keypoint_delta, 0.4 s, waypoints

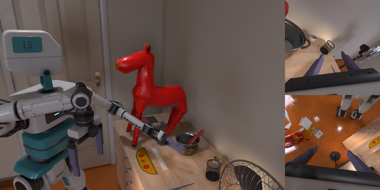R -206 559 737, 0 100 0, 45 0 89, 128. L 234 843 1216, 82 26 -52, -14 -78 -61, 74. Camera 980, 0 37 93, 100 1 0

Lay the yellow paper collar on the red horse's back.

R500500500 L450507492538501544465539482
